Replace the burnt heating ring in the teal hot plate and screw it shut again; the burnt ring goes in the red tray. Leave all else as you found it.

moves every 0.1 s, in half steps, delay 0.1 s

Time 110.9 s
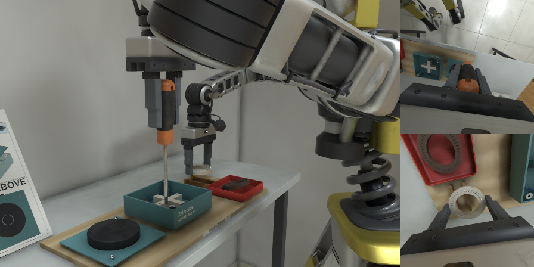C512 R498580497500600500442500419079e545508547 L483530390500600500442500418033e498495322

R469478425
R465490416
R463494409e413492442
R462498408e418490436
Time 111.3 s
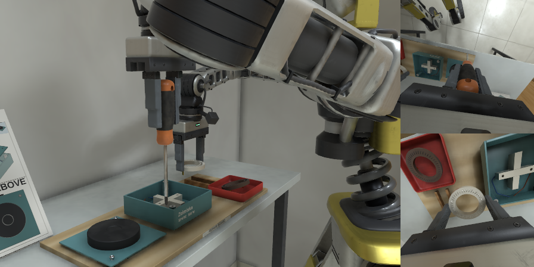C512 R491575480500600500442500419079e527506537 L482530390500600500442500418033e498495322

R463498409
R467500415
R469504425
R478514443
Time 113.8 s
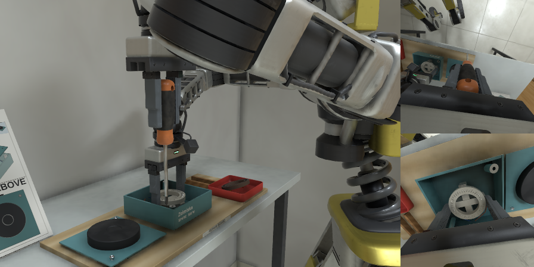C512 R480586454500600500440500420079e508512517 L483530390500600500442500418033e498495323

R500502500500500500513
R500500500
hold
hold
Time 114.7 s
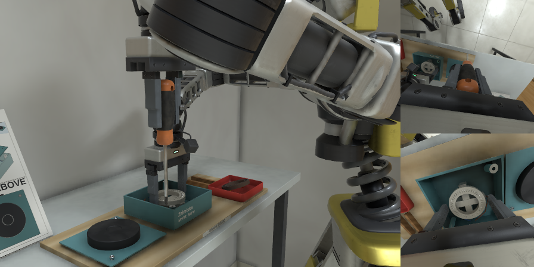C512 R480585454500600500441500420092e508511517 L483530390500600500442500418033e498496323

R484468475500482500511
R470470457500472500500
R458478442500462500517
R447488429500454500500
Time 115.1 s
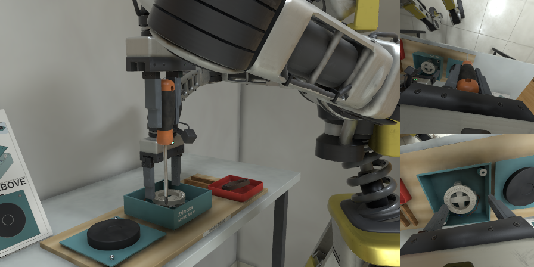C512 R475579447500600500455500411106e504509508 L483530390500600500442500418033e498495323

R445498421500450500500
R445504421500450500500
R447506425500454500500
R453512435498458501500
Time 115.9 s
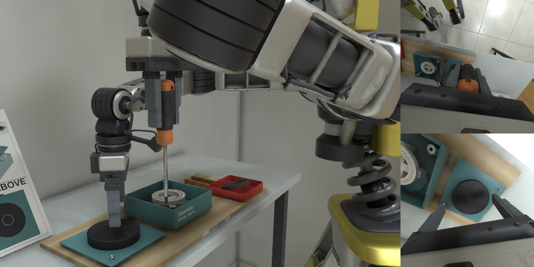C512 R455581420501600500515500401109e497515476 L483530390500600500442500418033e498495323

hold
hold
hold
R498506501
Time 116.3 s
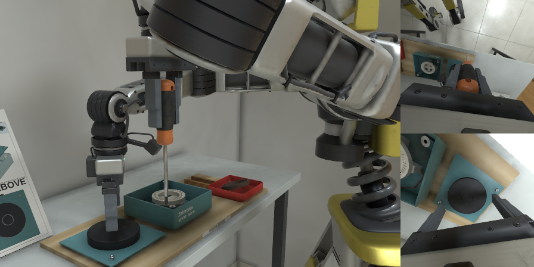C512 R455582419500600500516500401109e497515476 L483530390500600500442500418033e498496323

R498510501
R500516500
R500522500501500502500
R500528500
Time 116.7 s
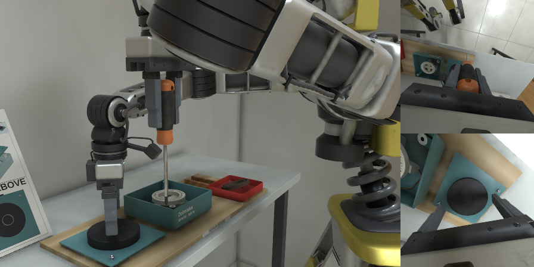C512 R455585419500600500516500401109e497517475 L483530390500600500442500418033e498496323

R499528498
R500526500
R500520500
R500514500
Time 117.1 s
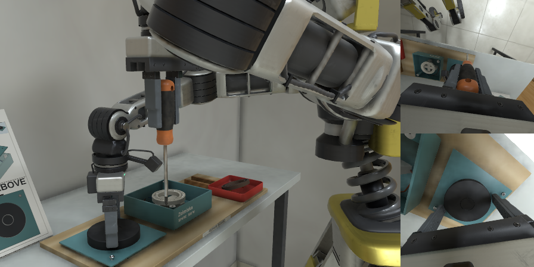C512 R454591419500600500516500401109e498520474 L483530390500600500442500418033e498496323

R500508500
R500504500
hold
R500500500500500500478
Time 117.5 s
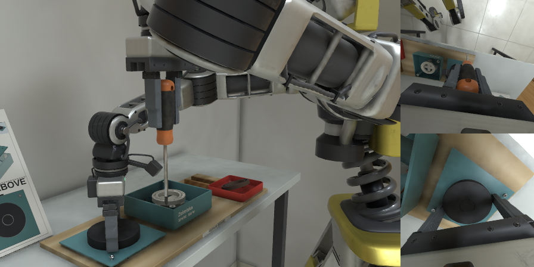C512 R455592419500600500516500401109e498521474 L483530390500600500442500418033e498496323

hold
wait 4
R500494500
R500486500
R500464500
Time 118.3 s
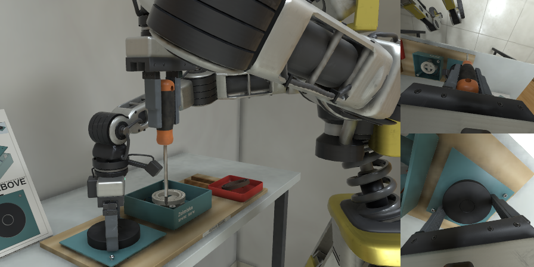C512 R455592419500600500516500401102e498520474 L482530390500600500442500418033e498496323

R501446502
R508430509
R518428524
R532442546
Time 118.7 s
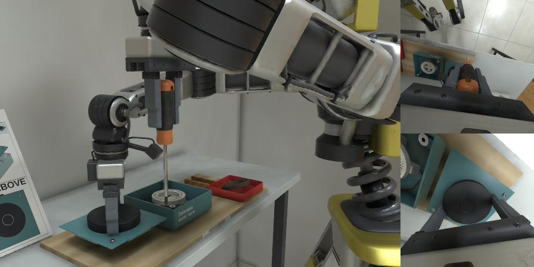C512 R456579420499600500516500401102e497513480 L482530390500600500442500418033e498496323

R547462565
R555480579
R561494584e526484600
R561500584e534486597
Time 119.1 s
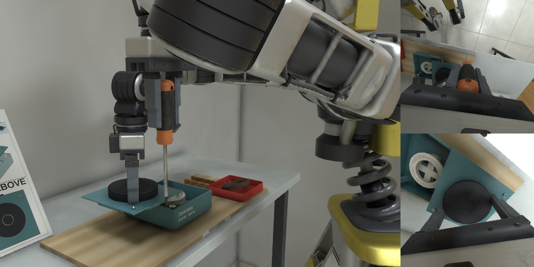C512 R466573435499600500516500401102e501508501 L482530390500600500442500418033e498495323

R558502579e537492588
R548508567e533496567
R535514551
R521514529
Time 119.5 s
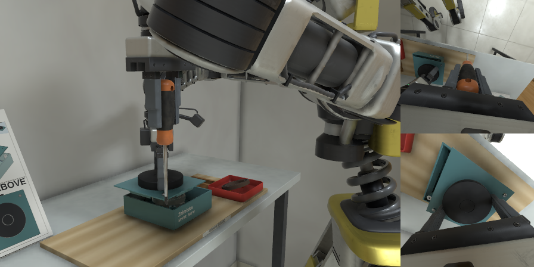C512 R478574451499600500516500401102e508507517 L483530390500600500442500418033e498496323

R511510514
hold
hold
hold
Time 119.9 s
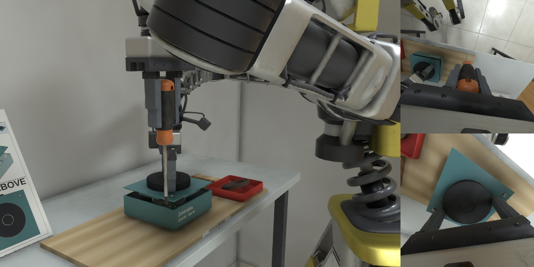C512 R480576454500600500516500401102e509508518 L482530390500600500442500418033e498496323

R500506500
R500512500
R497510502
R495504503
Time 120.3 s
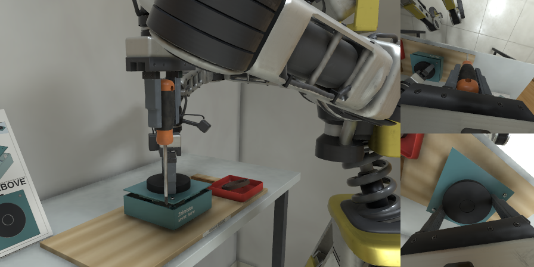C512 R480578454500600500516500401102e509509518 L482530390500600500442500418033e498496323

R497500499
R498498494
R502498492
R506498494
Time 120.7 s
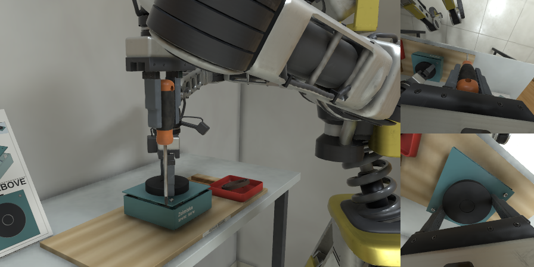C512 R479579453500600500516500401102e509509517 L482530390500600500442500418033e498496323

R509498499
R508498502
R504498507
R503498508
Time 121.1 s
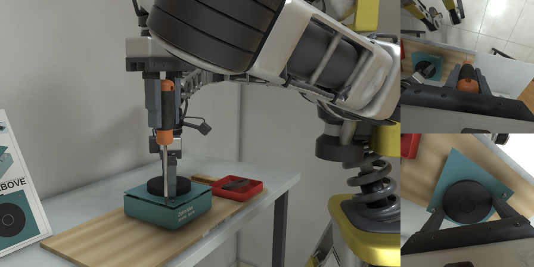C512 R480579453500600500516500401102e509509518 L482530390500600500442500418033e498496323

R499498506
R496498505
R493498504
R493498500
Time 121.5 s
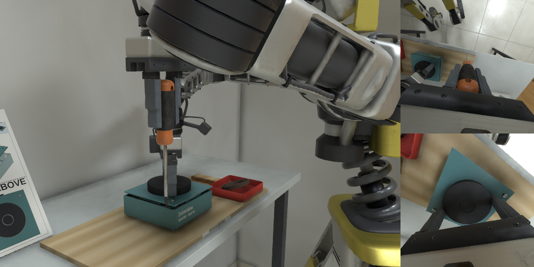C512 R480579454500600500516500401102e509509519 L482530390500600500442500418033e498496323

R498498497
R502500496
hold
R502500499
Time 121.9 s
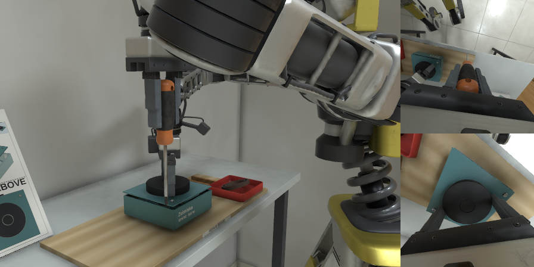C512 R480579454500600500516500401102e509509518 L482530390500600500442500418033e498496323

hold
hold
hold
R502500499
R502504499
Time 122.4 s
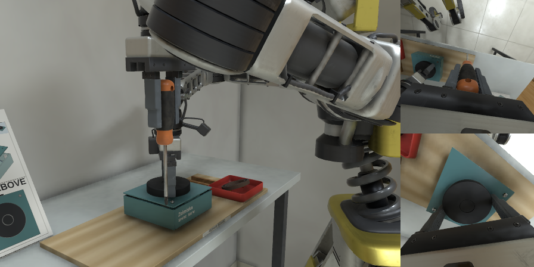C512 R480580454500600500516500401102e509509518 L482530390500600500442500418033e498496323

R500504500
R500502500
hold
R500500500
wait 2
R500504500499500498510
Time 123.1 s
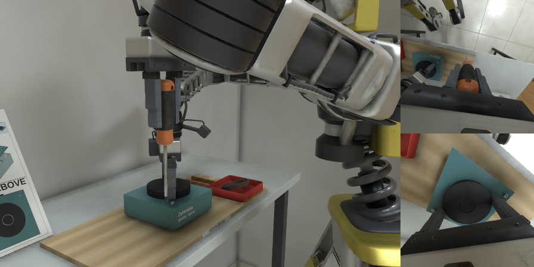C512 R480581454500600500516500401102e509510518 L483530390500600500442500418033e498496323

hold
R500502500500500500500
hold
hold
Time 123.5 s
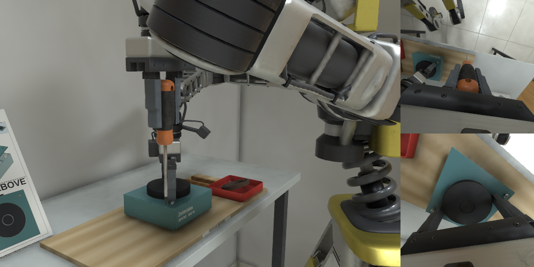C512 R480581454500600500516500401110e509510518 L482530390500600500442500418033e498496323

hold
R500496500
R500488500
R503476505500502500500
R509464513500508500500
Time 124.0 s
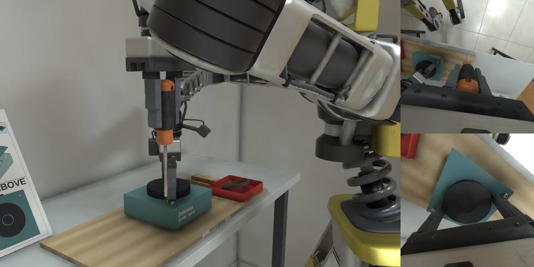C512 R480579454500600500516500401110e509509519 L482530390500600500442500418033e498496323

R521460532500516500500
R532462553500524500500
R543472570499532498495 L501500509500492500500
R547482581499536498500 L501504523500480500500
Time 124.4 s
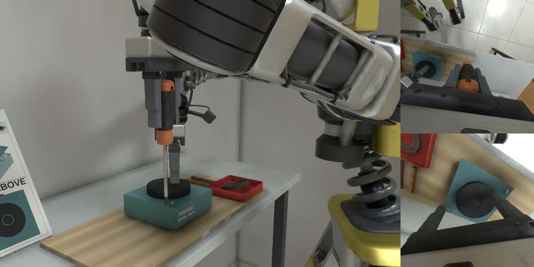C512 R485571463500600500501500400110e518505529 L483530390500600500443500418033e498496323

R551490586500536500488e579494568 L500508545500460500500
R553494590502538499500e589496564 L501512568500436500500
R553496590502538499489e598502561 L500514585500418500500
R554498589502538499500 L499516595500410500500
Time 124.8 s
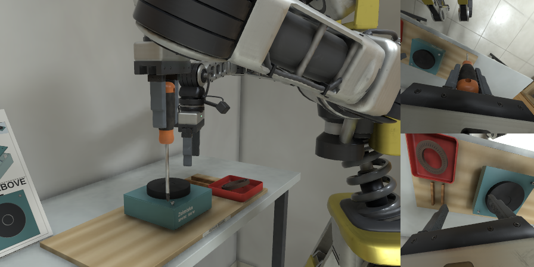C512 R497569482500600500473500404083e538505544 L483533402500600500477500403033e492492334

R553496587500536500489 L499516598500406500500
R550496582500534500500 L502518599500404500500
R540498569502528499489 L501520590500414500500e485478584
R526498548502520499500 L500524574501430502500
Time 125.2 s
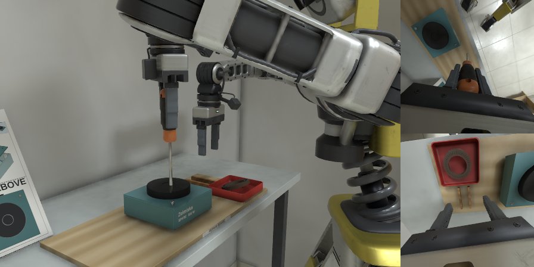C512 R508568500499600500448499415061e561509552 L483536423501600499546499411033e486487354

R516498525502512499500 L499524550501450502500
R506500510 L500520526500472500500
L499512510502488499500
L499506503
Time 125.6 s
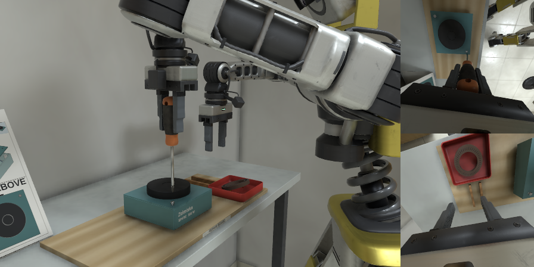C512 R511568506500600500442500419060e566510552 L483541433500600500572499430033e485487361

hold
hold
L497508499498496501500
L497518499498492501500
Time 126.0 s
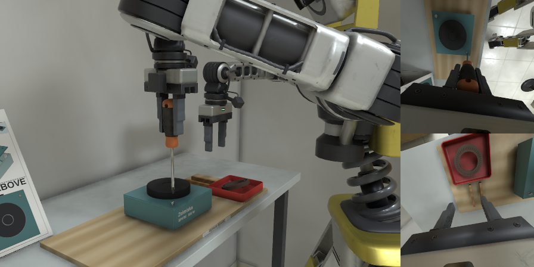C512 R511568506500600501442500419060e566510552 L483542433500600500572500431033e485487361

L498518501500494500500
L500514500
L500514500
L500514500500508500500
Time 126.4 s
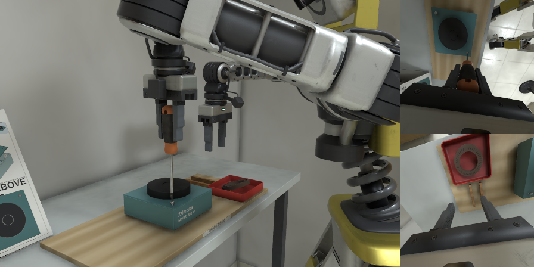C512 R511568506500600501442500419060e566510552 L482546433500600500575500433033e484489361

L498510501500548500500
L498506501501592502500e496514500
L498506501503610501500
L499506503502614499500
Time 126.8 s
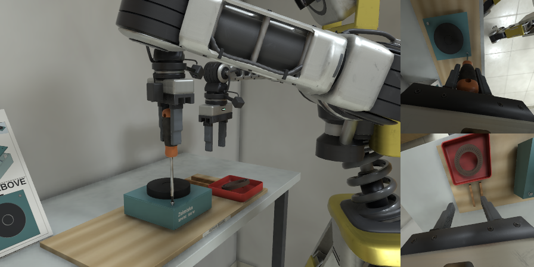C512 R511568506500600501442500419060e566510552 L482547433500600500537500407033e483492361

L499506503500616500500e495518503
L499506503501616502500
L501504502502614499500
L501504502502614499500
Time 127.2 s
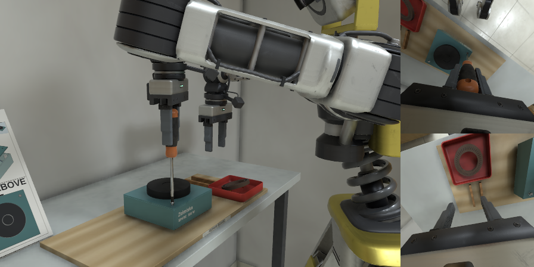C512 R511568506500600501442500419060e566510552 L482547434500600499453499412033e482496362

L501504502502616499500e497512499
L501504502502616499500
R500500500 L501504502502616499500
L503504501502616499500
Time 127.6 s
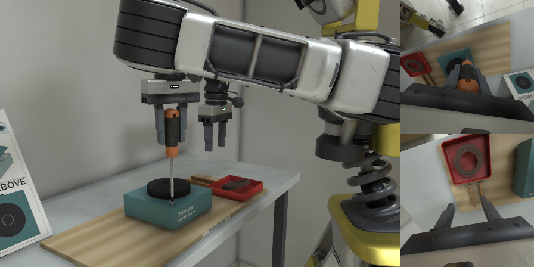C512 R511568506500600501442500419060e566510552 L483547434500600500402500479033e482499362

L502504499503616501500e498514497
L502504499503614501500
L500504500500614500500
L500504500500616500500e498512501
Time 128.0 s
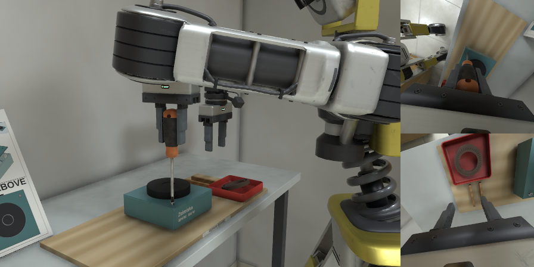C512 R511568505500600501442500419060e566510552 L483547434500600500421500561033e481502362

L499504498502616499500
L501504497502616499500
L499504498501614502500e499510498
L499504498500614500500
